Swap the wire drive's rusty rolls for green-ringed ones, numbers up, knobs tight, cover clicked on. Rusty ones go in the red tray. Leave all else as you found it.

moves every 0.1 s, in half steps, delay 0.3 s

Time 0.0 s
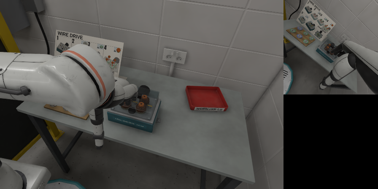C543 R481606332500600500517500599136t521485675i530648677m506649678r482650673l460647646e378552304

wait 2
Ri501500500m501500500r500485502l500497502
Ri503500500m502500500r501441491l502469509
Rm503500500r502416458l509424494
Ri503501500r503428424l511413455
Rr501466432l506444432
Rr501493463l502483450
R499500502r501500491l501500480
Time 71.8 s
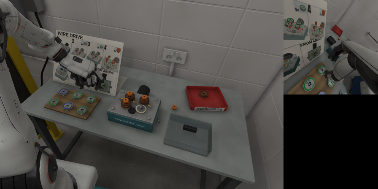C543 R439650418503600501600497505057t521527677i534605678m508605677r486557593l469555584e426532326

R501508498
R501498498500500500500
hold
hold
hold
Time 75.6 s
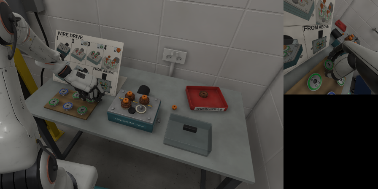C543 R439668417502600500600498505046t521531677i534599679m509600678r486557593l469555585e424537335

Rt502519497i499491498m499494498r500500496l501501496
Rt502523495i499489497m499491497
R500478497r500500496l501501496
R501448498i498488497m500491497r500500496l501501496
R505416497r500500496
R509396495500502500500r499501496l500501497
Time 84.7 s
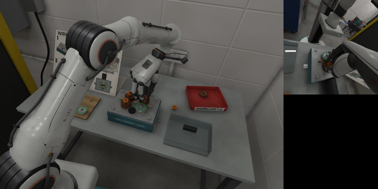C543 R511646401500600501429500430015t522547676i534582678m508584677r486558586l470557577e474555346

R498498499497386497500r500501497l500501497
R498496499498388496500
R497496497500386497500i497488496m500490496r499502498
R498496496498388499500
R500496497498392499500
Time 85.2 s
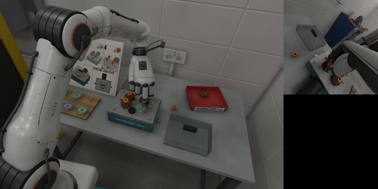C543 R511646401500600500527500404015t522546676i534582678m508584677r486559581l469559573e459546345

R500498497501394498500
R499498494501400498500
R499498494501404498500
R499498494503404500500
R499498494503410500500
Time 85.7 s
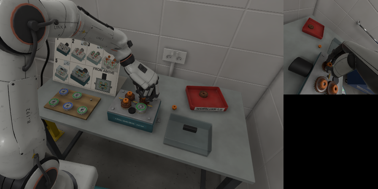C543 R511646401500600500597500474015t522546676i534582678m508583677r485561580l469559572e446532324

R499498494503428500500t500524492m501492496
R499498494502446501500
R499500494502456501500
R501500496503464500500
R501498496503470500500
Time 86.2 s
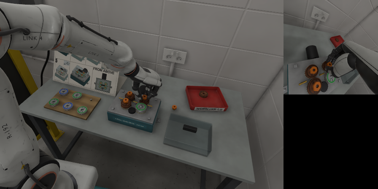C543 R511646401500600499586500552016t523546676i534582678m509584677r485561580l469559572e441527305

R501498496500474500500
R501500496500476500500
R503498497502484501500
hold
hold
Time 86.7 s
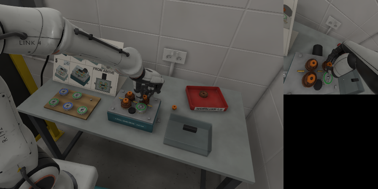C543 R510646401501600499565500576016t522546676i534582679m509584677r485561580l469559572e441527302

hold
R501498496500502500500t499513496i498493497m500495498
R501496496500506500500t500501500i500499500m500499500
R500494497500512500500t500499500i500501500m500501500
R500492497500520500500t500498500i500501500m500501500
